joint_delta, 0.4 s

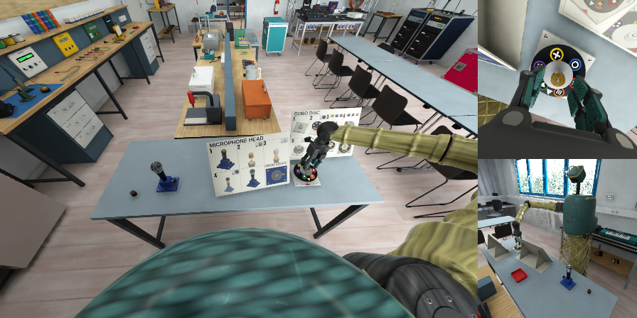R joints 103 79 57 115 84 70 34, 587 -487 968, 0 0 -100, 5 -100 0, 53. Torso joints 807. Base. Head -10 50. Camera 127 -15 1651, 63 -11 -77, -17 -98 0

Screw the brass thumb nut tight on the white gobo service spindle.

R561535523553522582516529 B500500500
